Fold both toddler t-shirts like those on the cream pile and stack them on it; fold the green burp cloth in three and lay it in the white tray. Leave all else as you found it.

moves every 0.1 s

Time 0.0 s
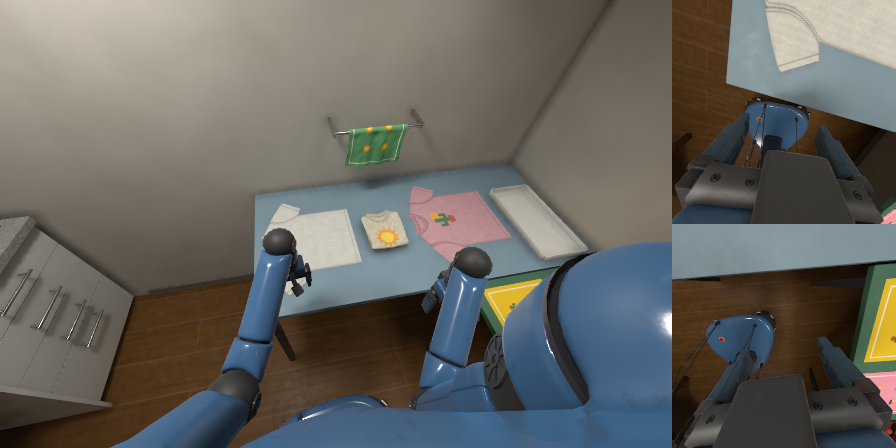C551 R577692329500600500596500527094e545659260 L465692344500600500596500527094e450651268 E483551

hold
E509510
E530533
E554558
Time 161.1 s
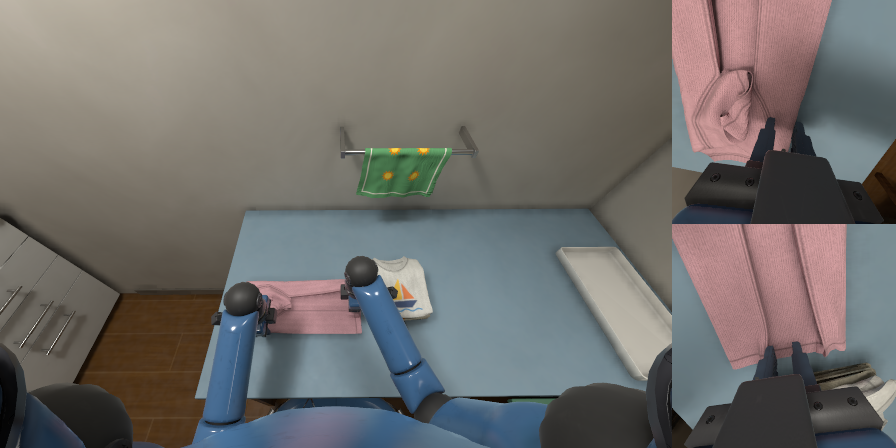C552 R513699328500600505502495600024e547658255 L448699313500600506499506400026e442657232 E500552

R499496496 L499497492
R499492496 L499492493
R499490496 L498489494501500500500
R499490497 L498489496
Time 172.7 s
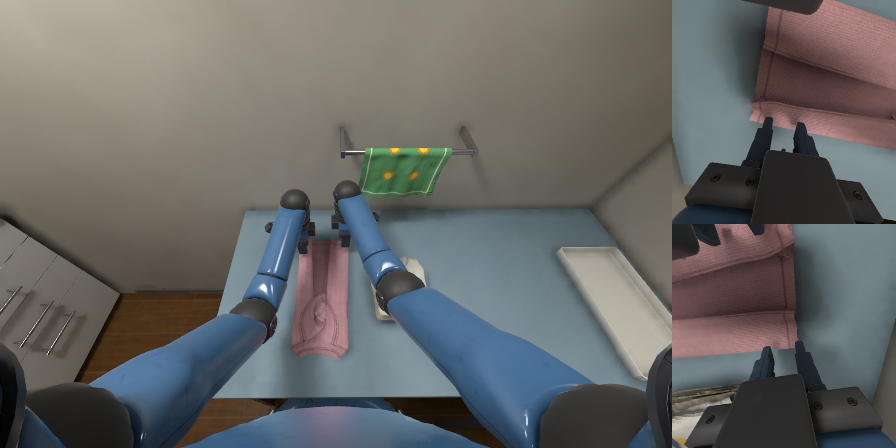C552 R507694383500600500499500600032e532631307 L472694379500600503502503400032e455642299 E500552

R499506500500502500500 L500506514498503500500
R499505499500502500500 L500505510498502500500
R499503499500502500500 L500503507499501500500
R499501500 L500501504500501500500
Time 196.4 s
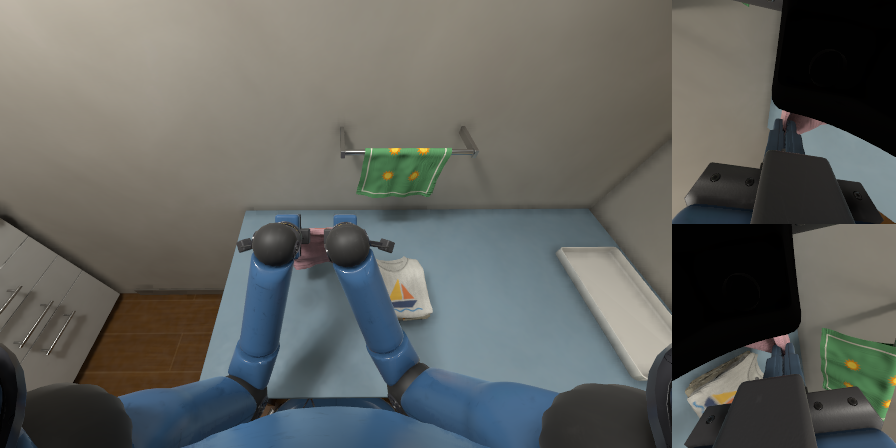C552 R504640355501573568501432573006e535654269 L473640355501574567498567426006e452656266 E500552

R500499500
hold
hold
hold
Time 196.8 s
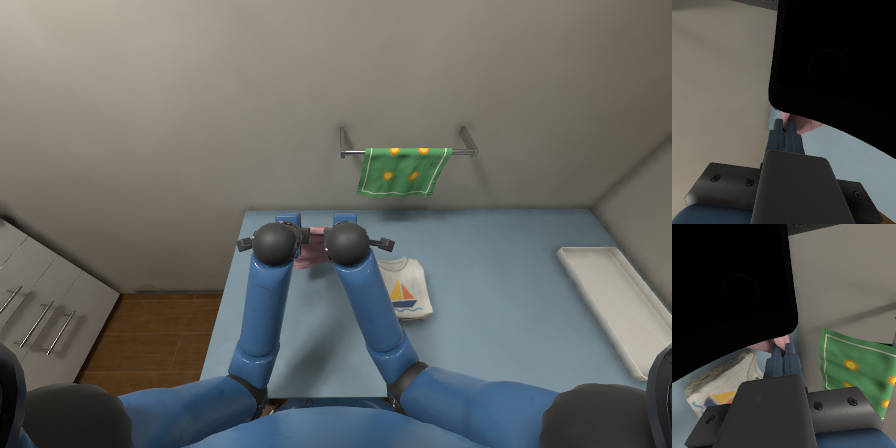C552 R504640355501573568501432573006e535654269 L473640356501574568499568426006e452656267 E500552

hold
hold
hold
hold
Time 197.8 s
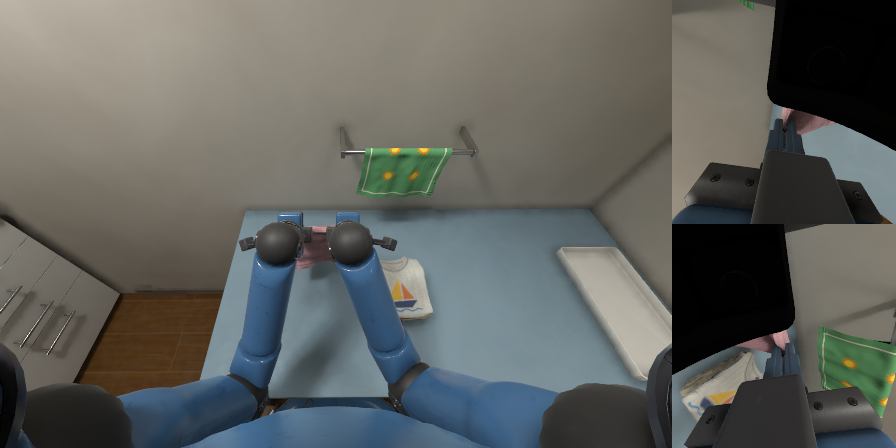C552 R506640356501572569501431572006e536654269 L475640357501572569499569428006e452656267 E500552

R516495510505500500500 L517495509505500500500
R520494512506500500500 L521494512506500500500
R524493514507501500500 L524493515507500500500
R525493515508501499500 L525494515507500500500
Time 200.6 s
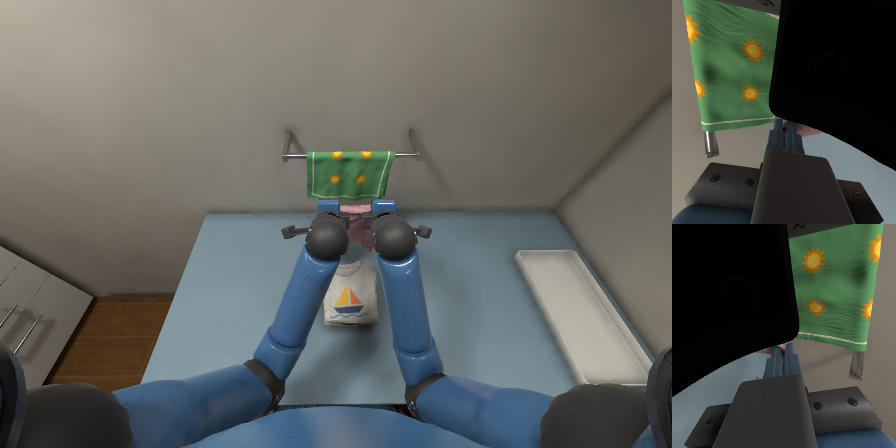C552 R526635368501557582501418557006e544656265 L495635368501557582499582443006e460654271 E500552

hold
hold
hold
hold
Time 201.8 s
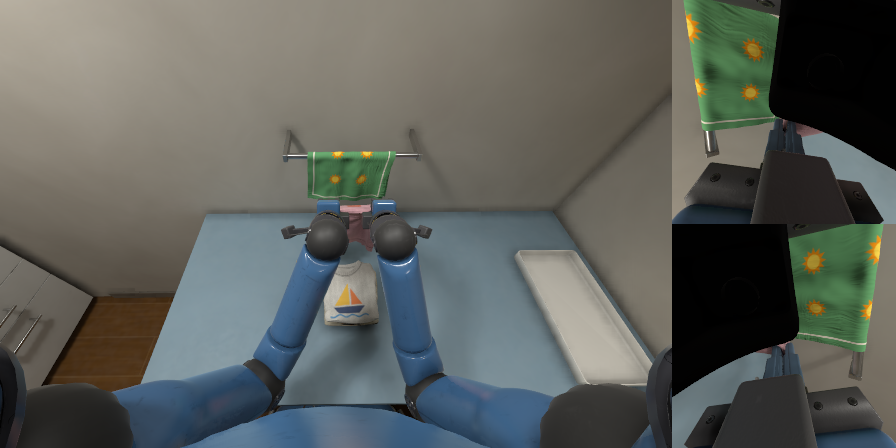C552 R526635368501557582501418557006e544656266 L495635369501557582499582443006e460654271 E500552

hold
hold
hold
hold
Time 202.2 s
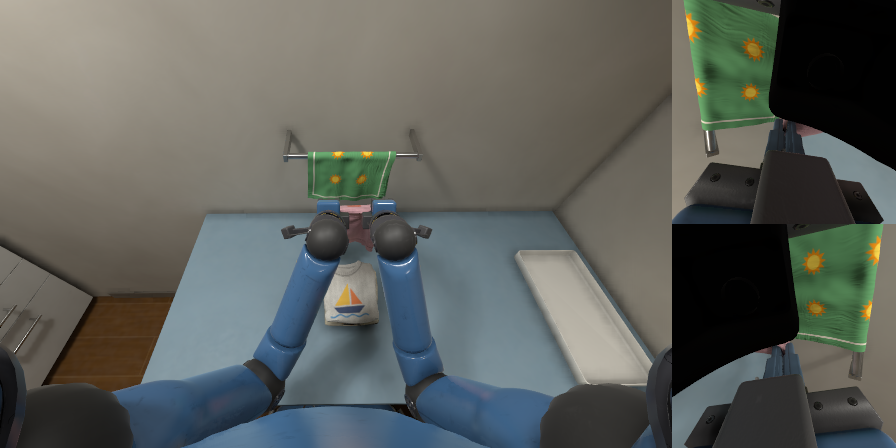C552 R526635368501557582501418557006e544656266 L495635369501557582499582443006e460654271 E500552

hold
R500502500 L500502500
R500505499 L500506499
R500510499 L500510499
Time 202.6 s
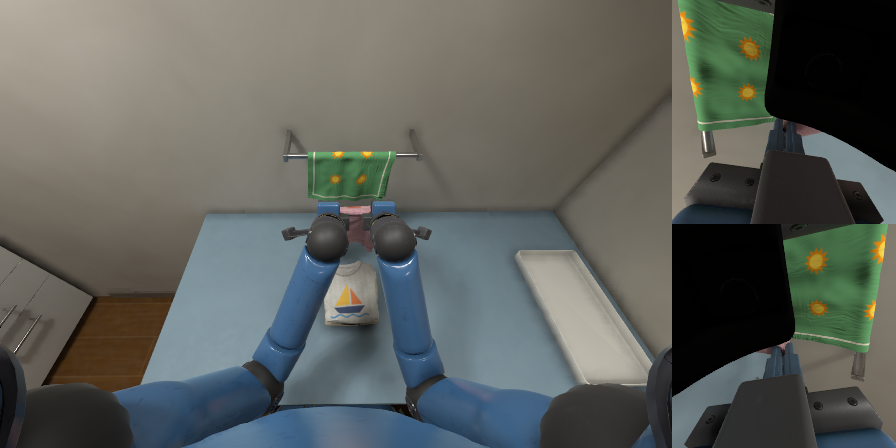C552 R526636368501557582501418557006e545656265 L495636368501557582499582443006e460654271 E500552

R500513498 L500513498
R500516496 L500515496
R500517494 L500517495
R500517493 L500517494
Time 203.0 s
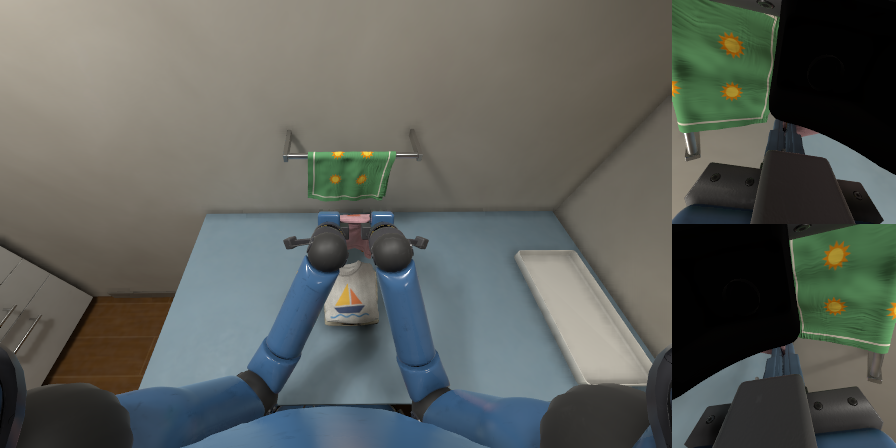C552 R526644366501557582501418557006e546658259 L495644367501557582499582443006e457656266 E500552

R500516492 L500516492
R500515491499499500500 L500515491
R499515489 L500515489499500500500
R500513486499500500500 L500512486
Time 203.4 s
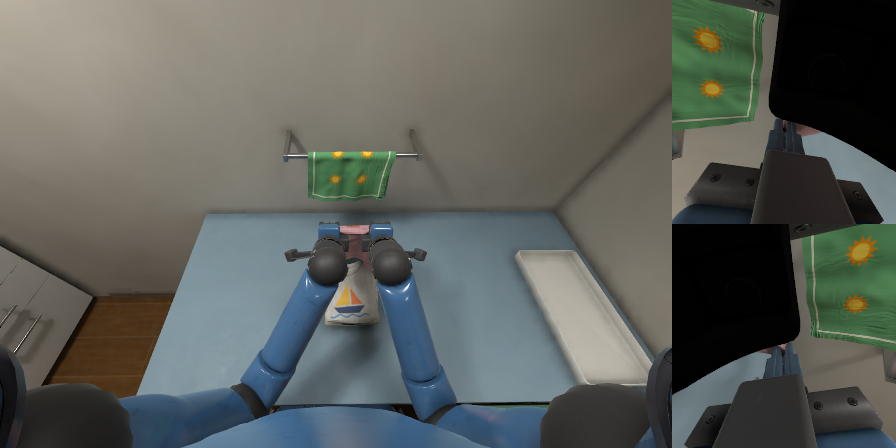C552 R526650363501558582501418558006e549659252 L495650363501558582499582442006e454657261 E500552

R500510484 L500509483499500500500
R500506482498500500500 L500507482498500500500
R500503481 L500504482
R500502481498500500500 L500502481498500500500
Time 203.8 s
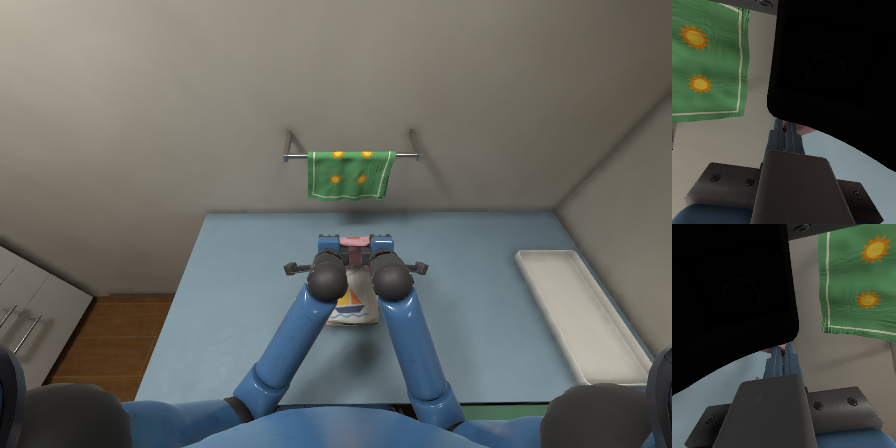C552 R526653354501560580500420560006e552659245 L495653354501560580499580440006e450658255 E500552

R500502481 L500502480498500500500
R500502480498500500500 L500502480498500500500
R500502480498500500500 L500502481498500500500
R501504481498500500500 L500504481498500500500
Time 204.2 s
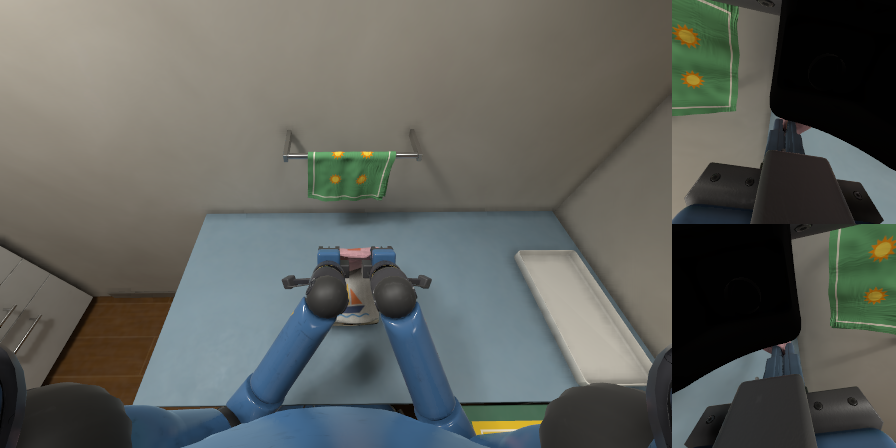C552 R526654345501562578501422562006e555658238 L495654346501562578499578438006e447659251 E500552

R500504482497500500500 L500504481497500500500
R500503484497500500500 L500504484
R500504486498500500500 L500504487498500500500
R500503490499500500500 L500503490
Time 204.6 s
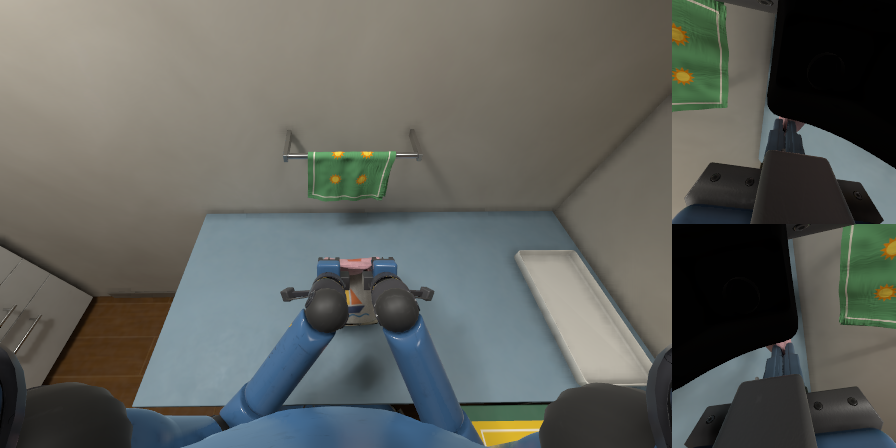C552 R525656338501565576501424565006e558658233 L495656339501565576499576435006e444659248 E500552

R500502494499500500500 L500501494499500500500
R500501497 L500500497
L500500499
hold
hold
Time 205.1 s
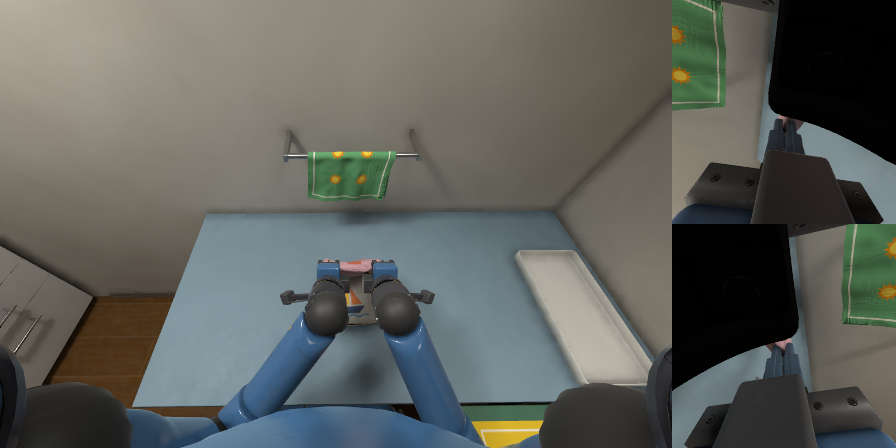C552 R525656337501565576501424565006e559658232 L495656338501565576499576435006e443659247 E500552

hold
hold
hold
R501500500 L501499500
hold
hold
L500500500
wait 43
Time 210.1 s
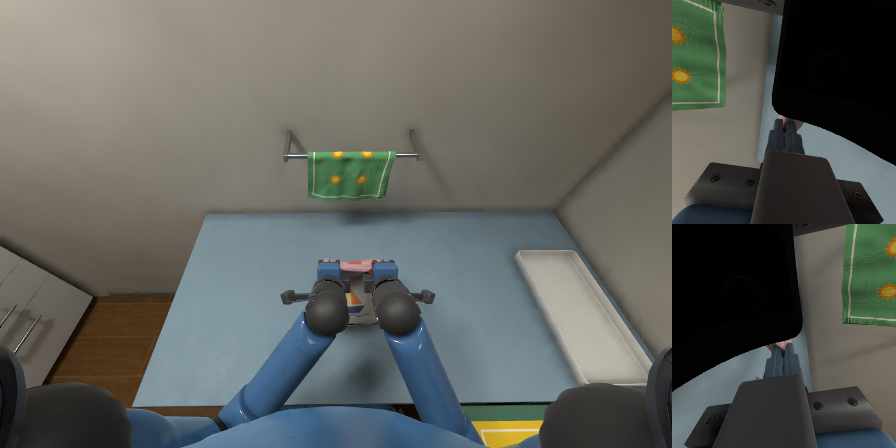C552 R526656337501565576501424565006e559658232 L495656338501565576499576435006e444659247 E500552

R500501497 L500501498
R500502494499500500500 L500503495499500500500
R500505491498500500500 L500505491498500500500
R500508488498500500500 L500508488498500500500
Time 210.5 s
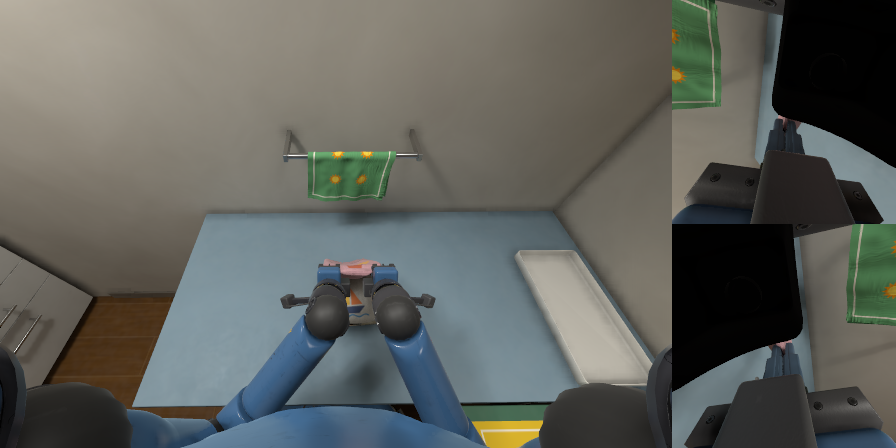C552 R526658334501567574501426567006e560657230 L495658335501567574499574433006e443659246 E500552

R500510486498500500500 L500511486498500500500
R500512484497500500500 L500513484497500500500
R500514484497500500500 L500514484497500500500
R500515485497500500500 L500516485497500500500
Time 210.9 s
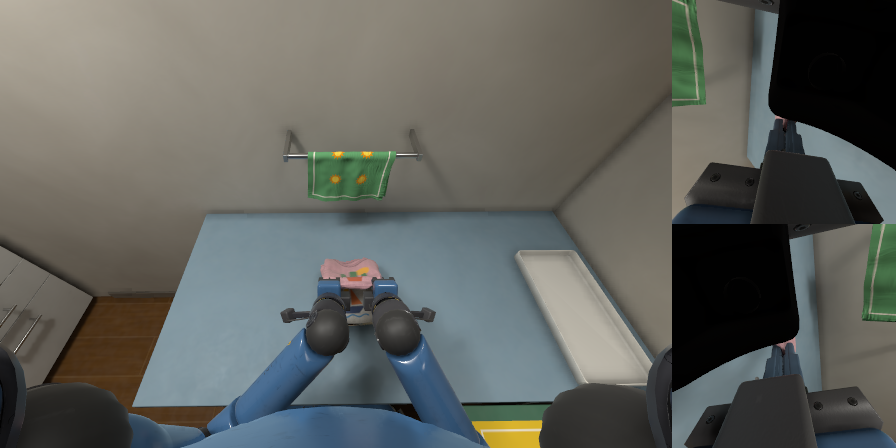C552 R526664328501570572501428570006e564656225 L495664328501570572499572430006e438659243 E500552

R500517487 L500517487
R500518487498500500500 L500518488498500500500
R500518488498500500500 L500518488498500500500
R500518490498500500500 L500518489498500500500
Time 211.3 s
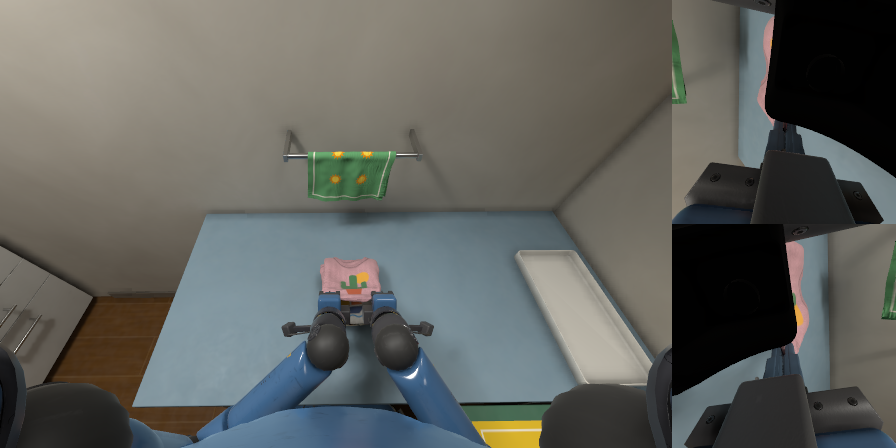C552 R525672322501572570501430572006e570653220 L495672323501572570499570428006e433658240 E500552

R500519491498500500500 L500518491498500500500
R500519492497500500500 L500519492497500500500
R500517493 L500517494
R500514495498500500500 L500515495498500500500
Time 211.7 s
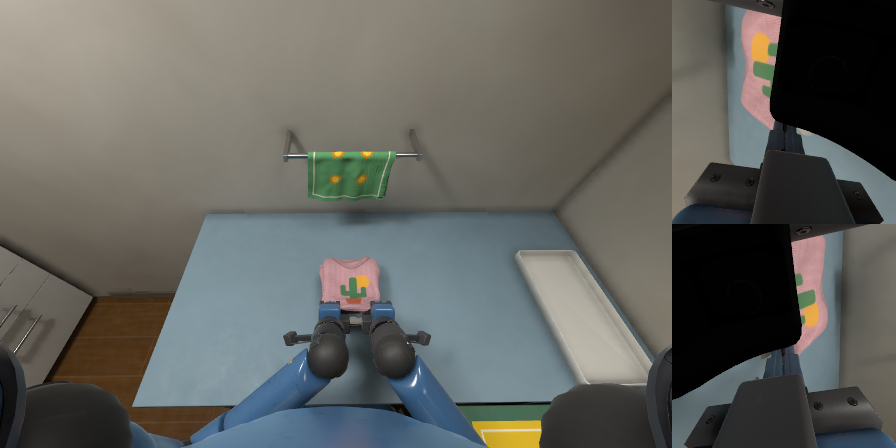C552 R525680319501574567501433574006e573652218 L495680320501574568499568426006e430657238 E500552

R500510497 L500511496
R500507498 L500507498
hold
R500501499 L500500500
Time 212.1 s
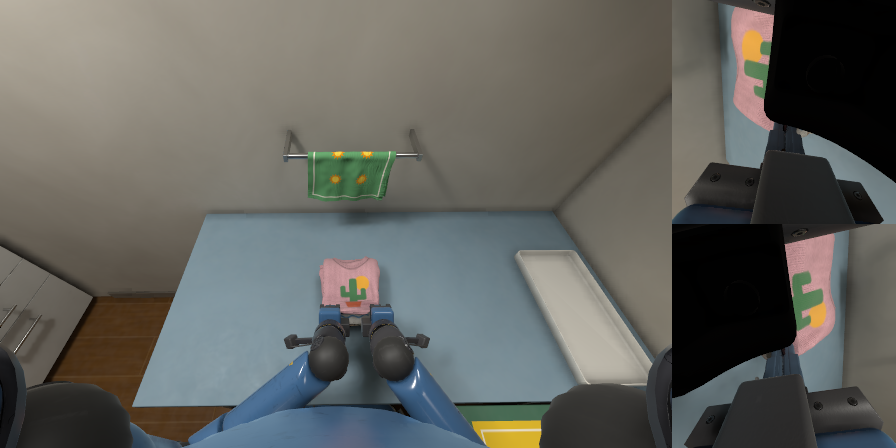C552 R525683318501574567501433574006e574651217 L495683319500574567499567426006e429657238 E500552

hold
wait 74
R500500500500500500521 L500500500500500500521
hold
hold
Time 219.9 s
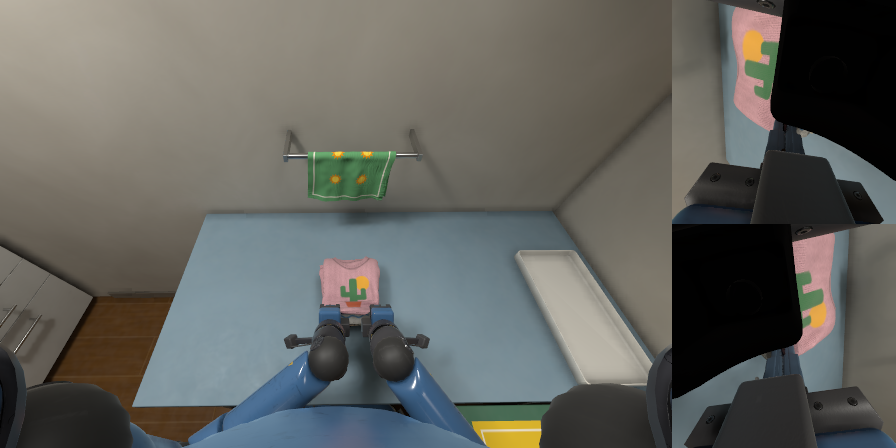C552 R525683318501574567501433574006e574651217 L495683319501574567499567426006e429657238 E500552

hold
hold
hold
hold
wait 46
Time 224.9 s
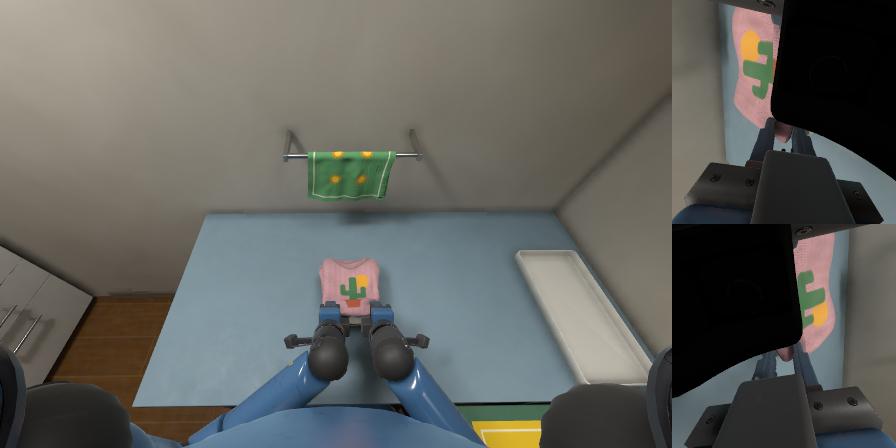C552 R525683318501574567501433574027e574651217 L495683319501574567499567426027e429657238 E500552

R500499500499500500500 L500499499499500500500
R500498499498500500500 L500498498498501500500
R500497497497500500500 L500497497497501499500
R500496495495500500500 L500496495495500500500
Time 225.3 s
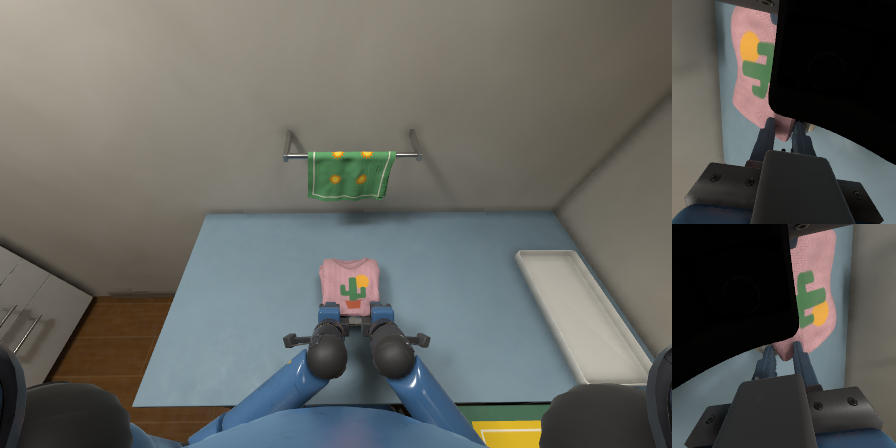C552 R525682317501577564501436577027e573652218 L495682318501577564499564423027e429657238 E500552

R500496492493500500500 L500496492494500500500
R500497489492500500500 L500497488492500500500
R501497488492500500500 L500497487492500500500
R501496489493501500500 L500496489493500500500
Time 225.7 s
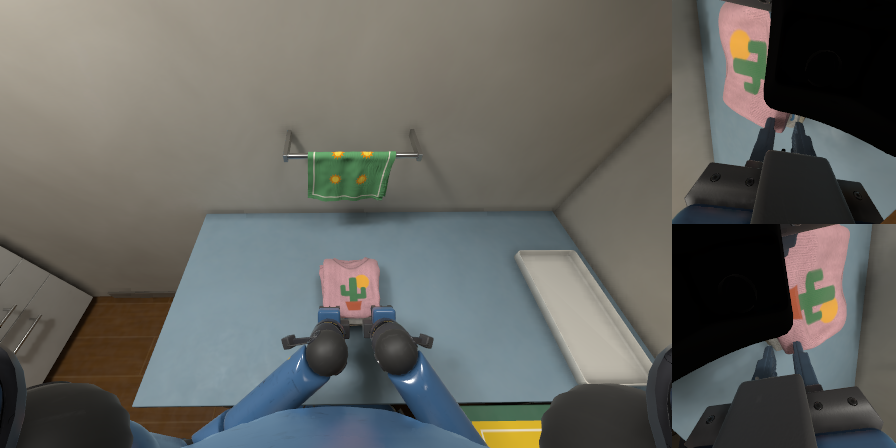C552 R526680313501584555501445584027e571653219 L495680313501583555499555417027e431658239 E500552

R501493490494500500500 L499494490493500500500
R501491492495500500500 L498490492494500500500
R502489495496500500500 L498488495496500500500
R502489496497500500500 L497489496497500500500
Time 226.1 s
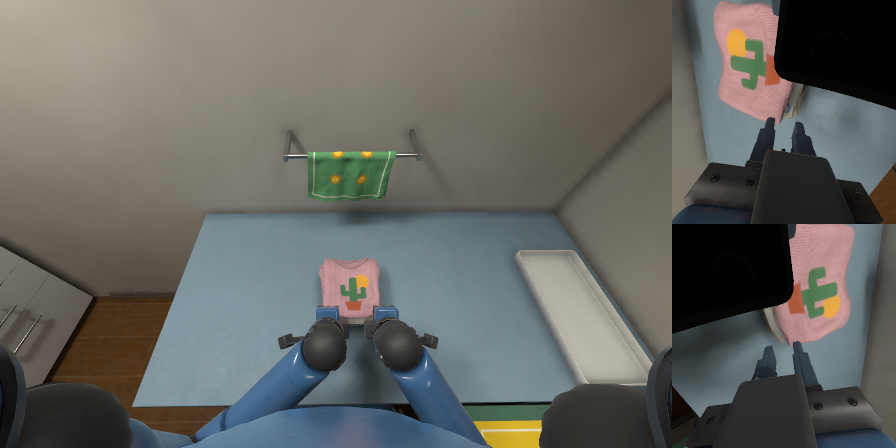C552 R526676310501587549501451587027e570653220 L494676310502587549499549413027e433658240 E500552

R502490498498500500500 L497491498498500500500
R502493499498500500500 L498493499
R501496499 L499495499499500500500
R500498500 L500498500
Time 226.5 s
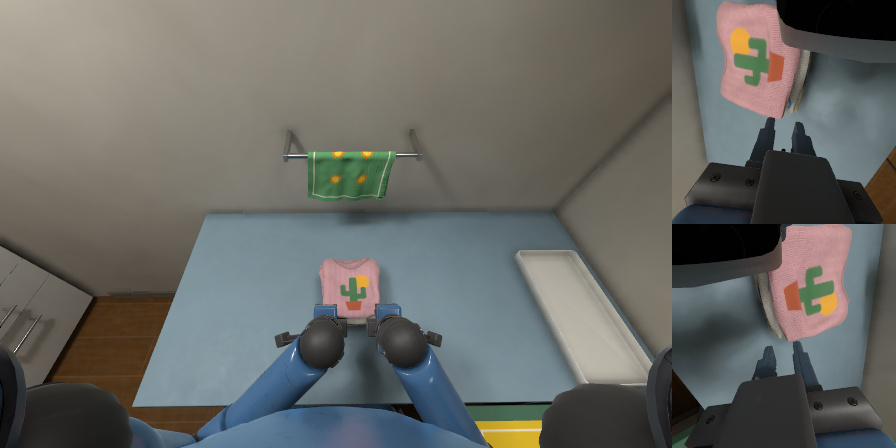C552 R527673309501588547501453588027e568654221 L493673309502588547499547412027e434658241 E500552

hold
hold
hold
R500497500 L500497500
R500490500e500491500 L500490500e501491501
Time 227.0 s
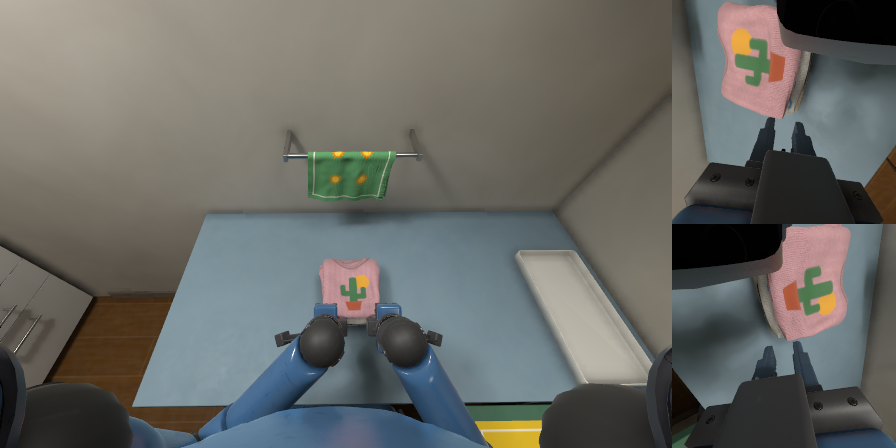C552 R527673309501588547501453588027e568655222 L493673310502588547498547412027e435659241 E500552

R500482500e500482500 L500482500e500482500
R500478500e499479500 L500477499e501479501
R500477499e499481502 L500477499e502480502
R500478500e499481501 L500478500e501481501
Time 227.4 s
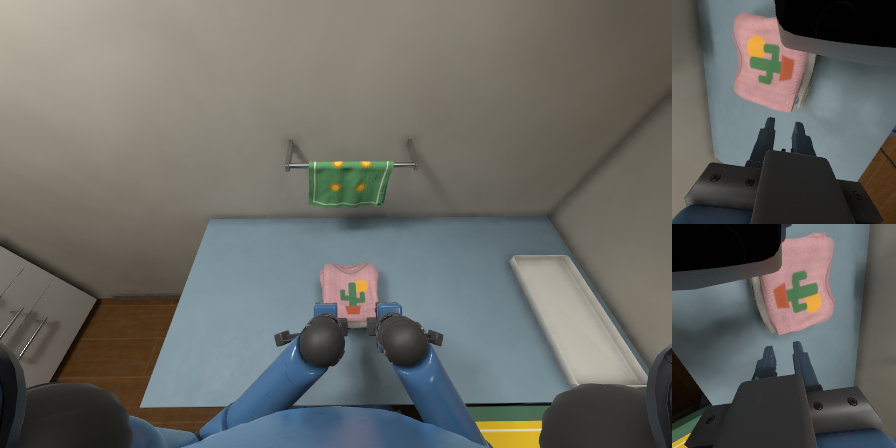C552 R527672309501588547501453588027e567655222 L493672309502588547498547412027e435659241 E500552

R500484500e501480498 L500484500e499480499
R500493500e502484497 L500493500e497485498
hold
hold
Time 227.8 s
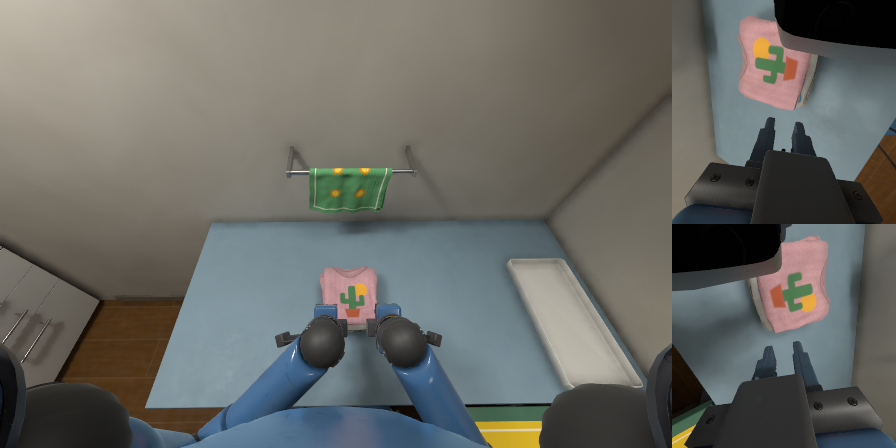C552 R527674309501588547501453588027e568654222 L493674309501588547499547412027e434658241 E500552

hold
hold
R502498502500500502508 L498498503500499499510
R504497505500500503500 L496497506500499497500
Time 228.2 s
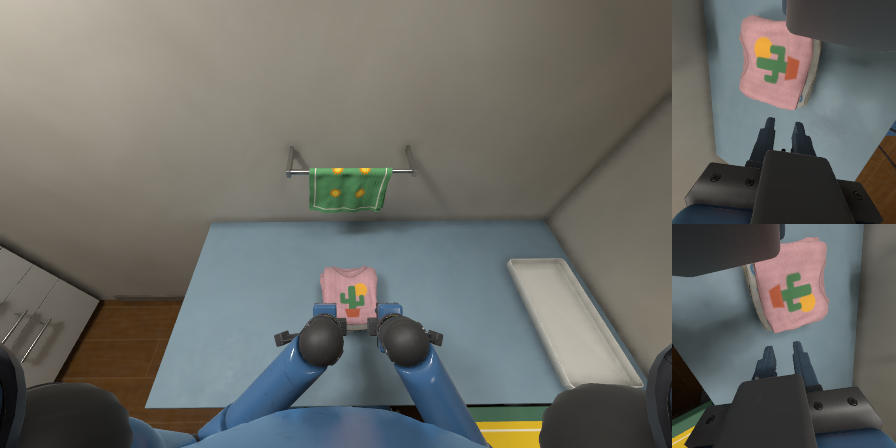C552 R527673310499588547502453588027e567654221 L493673310502588547500547412027e435658241 E500552

R506496509501501505500 L494496509501499494500
R507494513501501508500 L491495513501499492500
R509493516501501510500 L489493517501499490500
R510492519501501512500 L488493520502499488500
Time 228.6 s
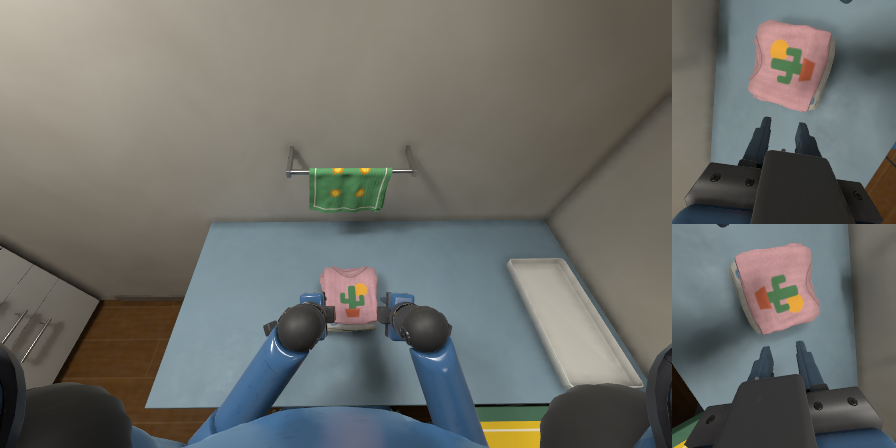C552 R531671316488587548510453588035e561654219 L489671317514587548507547412037e434658237 E500552

R511493520501502513500 L487493522502499487500
R511493520502502512500 L487492522501499487500
R511493521502501512500 L488492522501498488500
R510493521501501512500 L490493523502498488500
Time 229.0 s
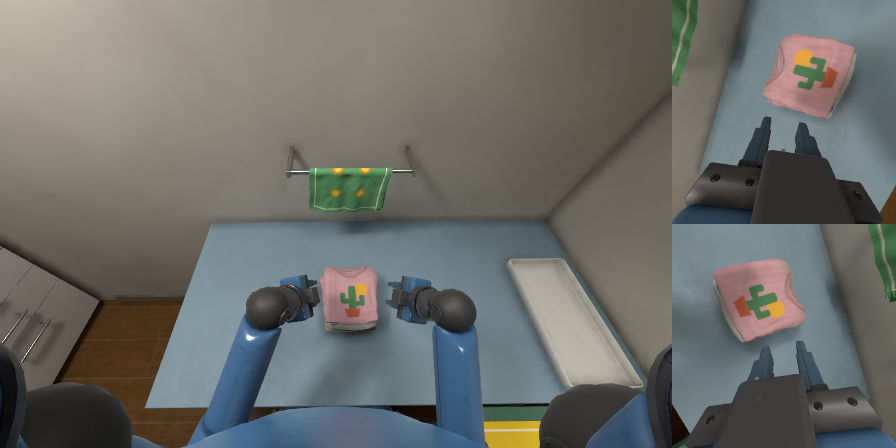C552 R536668325473582551521454586035e552656223 L483668327529582550519546413037e437658234 E500552

R509493521501502512500 L490494523502499488500
R507494521502502513500 L490494523502499488500
R506495521502501513500 L491495523502498487500
R505496520501501512500 L493496523501498487500
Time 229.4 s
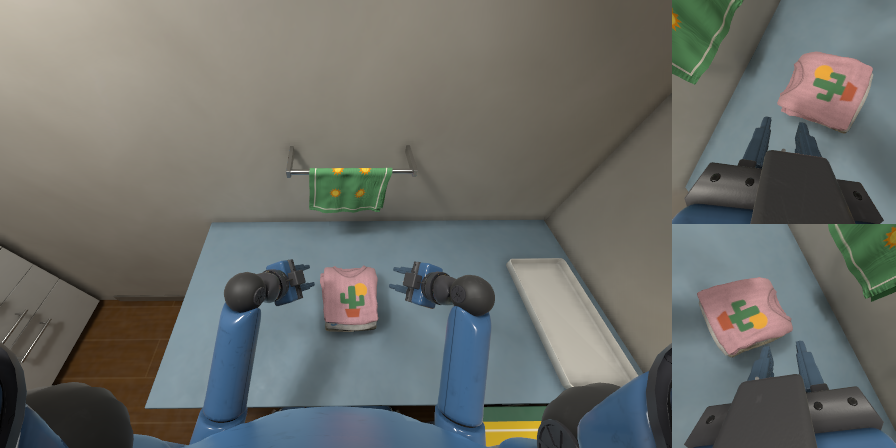C552 R539665334458574553531457584035e549658232 L479665337544573552529543415037e441658236 E500552

R503496521501501512500 L494496523501498488500
R502496522501502512500 L494496523502499488500
R501497522502502513500 L495497524502499488500
R499497522502501513500 L496498524501498488500
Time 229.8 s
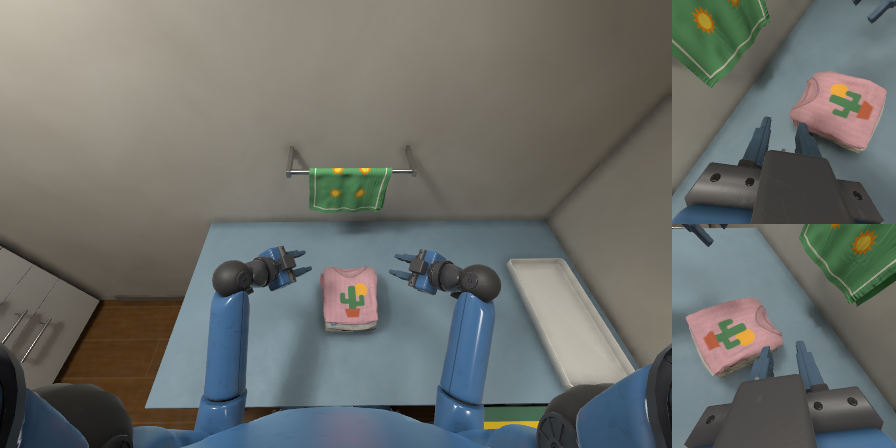C552 R540664344446563556541462583035e550659240 L477664348555563554539538416037e443659242 E500552

R499497522501501512500 L497498524501498487500
R499498522501502512500 L497497524502498487500
R499498522502502513500 L496497525502498487500
R499498522502502513500 L496498525501499488500
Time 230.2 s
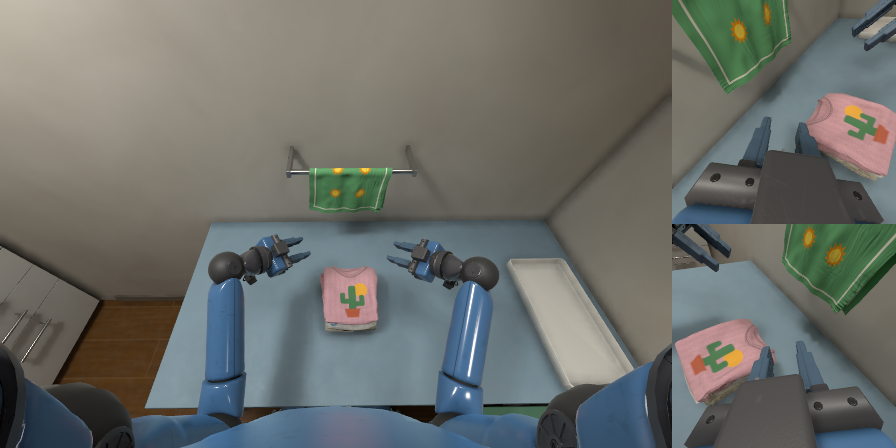C552 R540663354436550558550469581035e552659247 L476663359566550557548531418037e443659249 E500552

R499498522501502513500 L497498524501499488500
R499498523501501513500 L497498525502498487500
R499498523502501513500 L496498526502498487500
R499499523502502512500 L497499525501499488500
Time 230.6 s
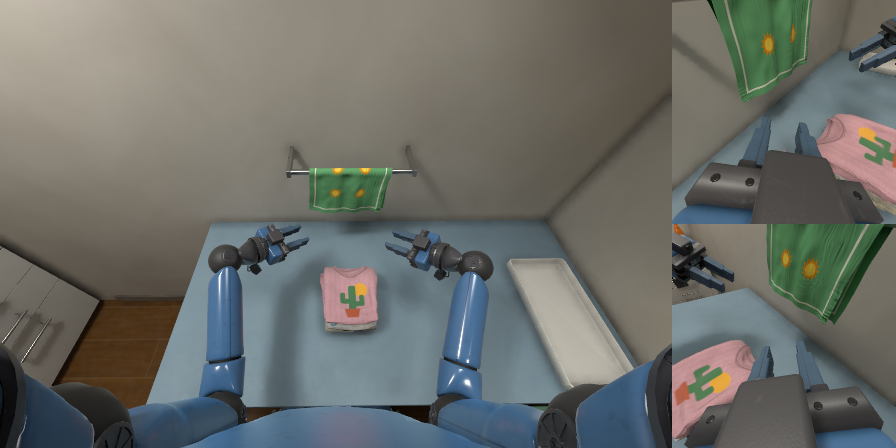C552 R539662364429535561557478579035e554658254 L475662370573535559554522419037e442658257 E500552

R500499523501502512500 L498499525501499488500
R500499524501501513500 L497499526502498487500
R500500524502501513500 L497499527502498487500
R499501523502502512500 L498500526501498488500
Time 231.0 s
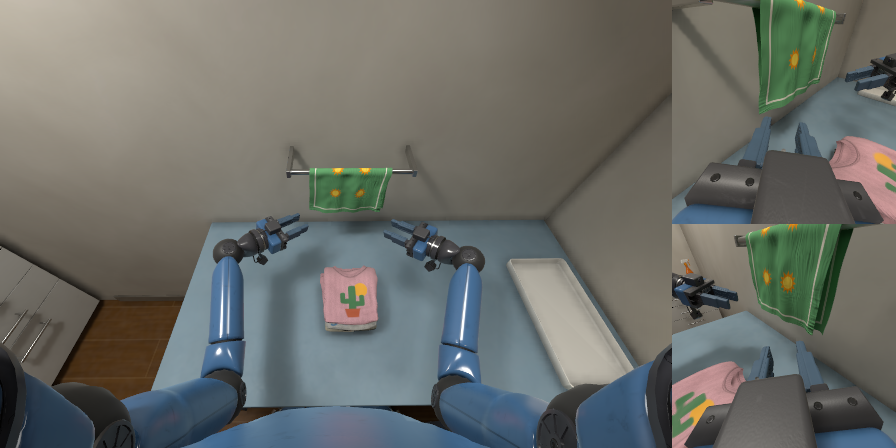C552 R539662375425519563562487578035e557657262 L474662382577519561560512421037e441657266 E500552

R499501524501502513500 L498501526501498488500
R500500524501501513500 L499501526501498488500
R501501521501501511500 L499501523501499489500
R500502517501502508500 L499501519501499491500
